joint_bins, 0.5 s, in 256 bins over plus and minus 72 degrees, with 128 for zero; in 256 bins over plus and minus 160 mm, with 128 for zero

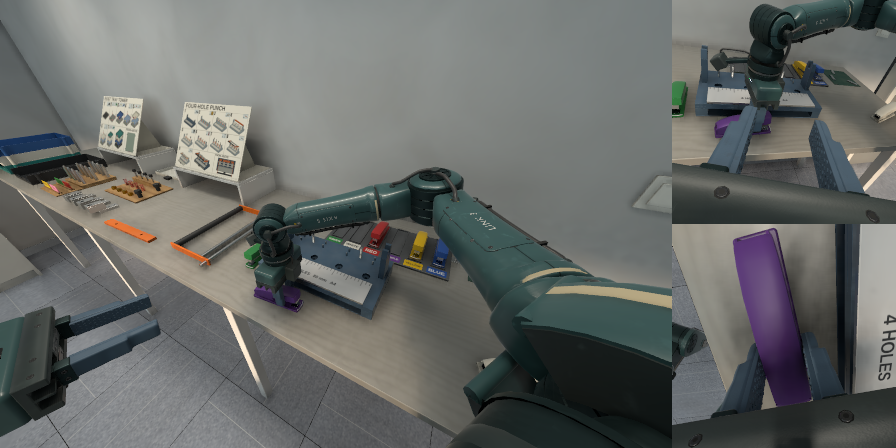R joints 90 30 -102 92 -91 78 -156, 483 -114 892, 0 1 -100, 61 -79 0, 32. L joints 43 70 -50 129 -49 27 -56, 389 91 1072, 25 -95 -18, -97 -26 1, 48. Torso joints 392. Base. Camera 107 -44 1339, 72 -41 -55, -49 -87 0

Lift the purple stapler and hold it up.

132 129 130 130 131 132 129 42 128 128 128 128 128 128 128 110 128 128 128 128
